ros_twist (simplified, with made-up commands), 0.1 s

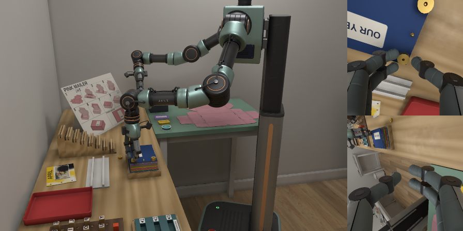R 577 15 215, -31 71 -63, 25 -58 -78, 10, tips 0 -14 146, 12 13 146, -12 13 146. L 419 539 92, 1 0 -100, -69 73 0, 18, tips 0 18 145, 12 -17 146, -12 -17 146. Base. Camera -32 1619 668, 24 -91 -33, -97 -25 -1

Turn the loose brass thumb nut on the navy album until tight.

right_twist: {linear: {x: 0.000, y: 0.000, z: 0.000}, angular: {x: 0.00, y: 0.00, z: 0.00}}
right_gripper: {position: 0.010}
right_thumb: {thumb_x: 0.000, thumb_y: 0.000, thumb_z: 0.000}
right_index: {index_x: 0.000, index_y: 0.000, index_z: 0.000}
right_middle: {middle_x: 0.000, middle_y: 0.000, middle_z: 0.000}
left_twist: {linear: {x: 0.000, y: -0.004, z: 0.007}, angular: {x: 0.00, y: 0.02, z: 2.07}}
left_gripper: {position: 0.019}
left_thumb: {thumb_x: 0.000, thumb_y: 0.000, thumb_z: 0.000}
left_index: {index_x: 0.000, index_y: 0.000, index_z: 0.000}
left_middle: {middle_x: 0.000, middle_y: 0.000, middle_z: 0.000}
cmd_vel: {linear: {x: 0.000, y: 0.000}, angular: {z: 0.00}}
